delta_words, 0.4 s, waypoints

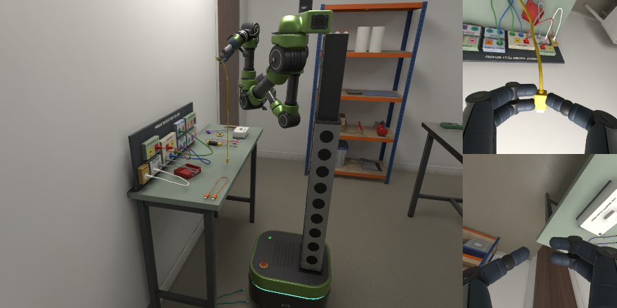R 256 492 2068, -2 95 30, -96 7 -29, 26, tips 0 -22 130, 12 21 131, -12 21 131. L -62 123 1496, -69 70 -18, -2 -26 -96, 10, tips 0 15 129, 12 -12 130, -12 -12 130. Base. Camera 1544, 0 37 93, 100 0 0

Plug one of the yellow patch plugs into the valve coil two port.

R right 0t500500500i500500500m500501500 L right 0 close 10t500490495i500511493m500508496 B500500500
